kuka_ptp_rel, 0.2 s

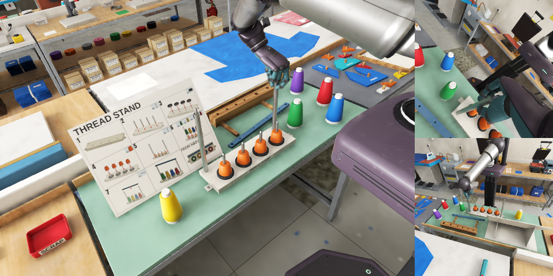R joints -32 67 -48 73 25 88 139, 525 -10 219, 0 0 -100, -90 -43 0, 7, tips 15 35 124, 24 58 126, 6 56 125, -10 43 56, -22 42 51. Torso joints 845. Base. Camera -110 528 690, 71 -29 -64, -46 -88 -11

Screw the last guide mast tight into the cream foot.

PTP_REL {A1 0.06, A2 0.15, A3 -0.11, A4 -0.21, A5 0.09, A6 0.23, A7 0.60}
GRIP(0.0)
